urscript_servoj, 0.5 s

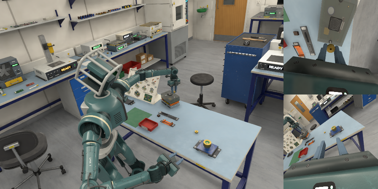R joints 32 67 -43 107 127 -32 136, 495 -197 1013, 48 82 -31, 76 -56 -32, 36. L joints 71 75 -72 55 87 -88 -70, 410 647 949, -3 -2 -100, 76 65 -3, 24. Torso joints 427. Base. Camera 562 -984 1883, -24 84 -50, 97 21 -12
servoj([0.5594, 1.1757, -0.7530, 1.8750, 2.2245, -0.5535, 2.3814]) # right
rq_move(171) # right
servoj([1.2347, 1.3110, -1.2591, 0.9520, 1.5149, -1.5430, -1.2277]) # left
rq_move(199) # left
set_torso([0.427])
set_base([0.000, 0.000, 0.0000])

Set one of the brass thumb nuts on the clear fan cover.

servoj([1.1695, 1.3181, -1.2677, 0.9853, 1.5320, -1.4582, -1.2106]) # left
rq_move(213) # left
set_base([0.000, 0.000, 0.0002])
